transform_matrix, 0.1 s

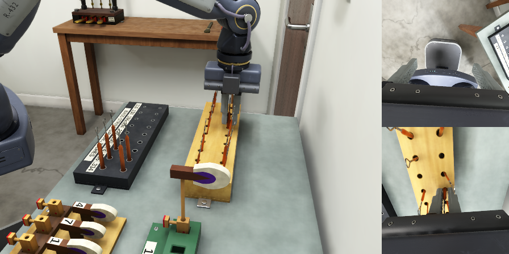R 494 -502 70, 0 1 -100, 65 -76 0, 10. L 378 -5 286, 0 0 -100, 0 -100 0, 110. Camera 23 -953 417, 54 68 -50, 78 -63 0
right matrix: 0.756 0.655 -0.001 0.494 0.655 -0.756 0.005 -0.502 0.003 -0.005 -1.000 0.070; gripper: 0.010
left matrix: 1.000 0.000 -0.002 0.378 0.000 -1.000 0.002 -0.005 -0.002 -0.002 -1.000 0.286; gripper: 0.110

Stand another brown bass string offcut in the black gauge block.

right matrix: 0.756 0.655 0.000 0.494 0.655 -0.756 0.004 -0.502 0.003 -0.003 -1.000 0.070; gripper: 0.000
left matrix: 1.000 0.001 -0.002 0.377 0.001 -1.000 0.000 -0.005 -0.002 0.000 -1.000 0.286
